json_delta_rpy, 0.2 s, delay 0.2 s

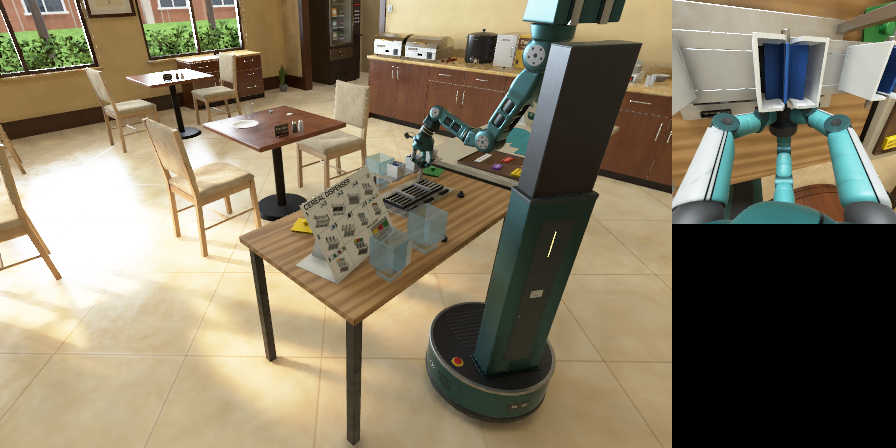R 486 196 925, 21 -17 -96, 6 -98 18, 17, tips 0 -18 152, 14 8 152, -14 8 152. Base. Camera -1120 879 1613, 85 -14 -51, -18 -98 -2

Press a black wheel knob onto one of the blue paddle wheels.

{"arm": {"position": {"x": 0.3, "y": 0.9, "z": -0.3}, "rotation": {"roll": -6.2, "pitch": -4.5, "yaw": 0.2}, "grip": 0.01, "thumb": {"thumb_x": 0.0, "thumb_y": 2.0, "thumb_z": -2.1}, "index": {"index_x": -2.1, "index_y": -2.0, "index_z": -3.0}, "middle": {"middle_x": 3.0, "middle_y": -1.0, "middle_z": -3.0}}}
